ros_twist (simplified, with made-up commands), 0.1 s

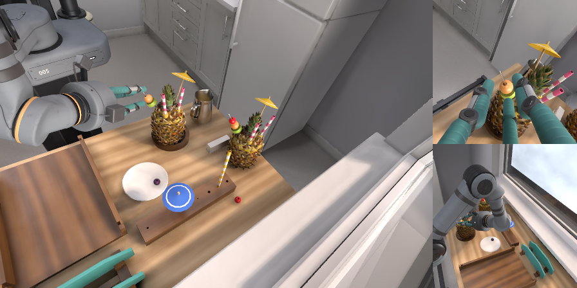R 393 121 210, -31 84 -45, 26 53 81, 32. Base. Camera 855 -128 638, -35 54 -77, 71 69 15

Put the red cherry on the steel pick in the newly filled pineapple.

twist: {linear: {x: 0.107, y: -0.033, z: 0.054}, angular: {x: -0.34, y: -0.11, z: -0.01}}
gripper: {position: 0.032}
cmd_vel: {linear: {x: 0.000, y: 0.000}, angular: {z: 0.00}}
